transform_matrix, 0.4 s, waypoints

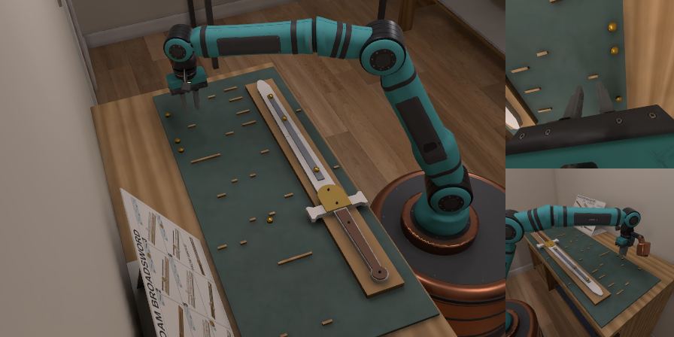R 855 -203 95, 0 0 -100, 98 19 0, 25. Base. Camera 812 1183 1167, -7 -71 -70, -99 15 -5
matrix: -0.191 0.981 -0.002 0.855 0.981 0.192 0.003 -0.203 0.004 -0.002 -1.000 0.095; gripper: 0.025
base: 0.000 0.000 0.000

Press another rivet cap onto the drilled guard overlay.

matrix: -0.191 0.982 0.000 0.935 0.982 0.191 0.000 -0.277 0.000 0.001 -1.000 0.076; gripper: 0.035
